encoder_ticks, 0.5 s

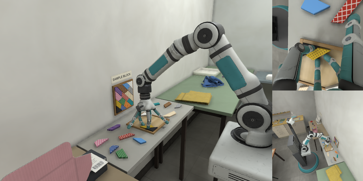R joints 2 28 103 10 58 35, 552 15 25, -16 15 -98, 71 -67 -22, 36, tips 0 -26 147, 108 -35 133, 16 22 147, -15 20 147, -108 -36 134. Torso joints 412. Base. Camera 48 778 542, 57 -76 -32, -81 -59 -4
2076,2368,3221,2157,2713,2446,36,0,-26,147,108,-35,133,16,22,147,-15,20,147,-108,-36,134,412,0,0,2048

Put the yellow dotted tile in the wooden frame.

2069,2358,3235,2158,2709,2452,37,0,-26,147,108,-36,133,15,22,147,-15,21,147,-107,-36,134,412,0,0,2048
